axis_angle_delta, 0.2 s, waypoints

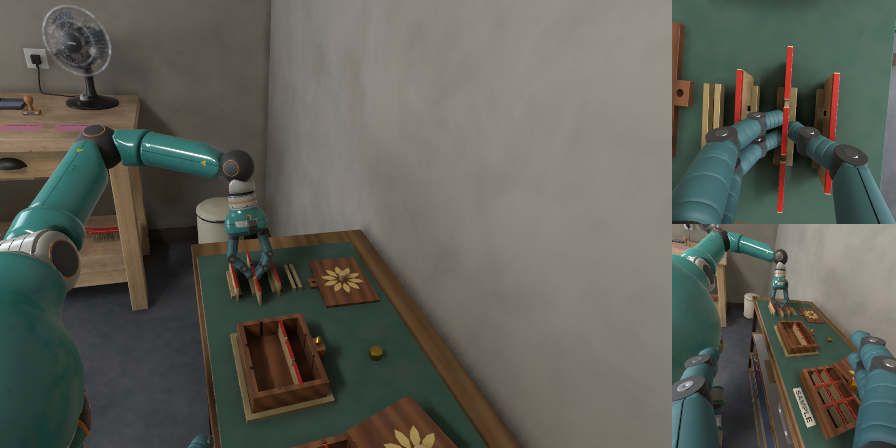R 243 -207 1121, 36 88 -29, 92 -28 28, 126, tips 0 -75 146, 12 74 147, -12 74 147. L 453 336 899, 10 -33 -94, -99 -2 -10, 0, tips 0 10 145, 12 -7 146, -12 -7 147. Base. Camera 311 -433 1481, 34 80 -50, 94 -33 11

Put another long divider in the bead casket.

right position: 0.0 0.0 0.0
left position: 0.0 0.0 0.0; gripper: 0.0; thumb: 0.0 -2.1 -1.1; index: 0.0 1.6 -0.8; middle: 0.0 1.6 -0.8
base: 0.0 0.0 0.0
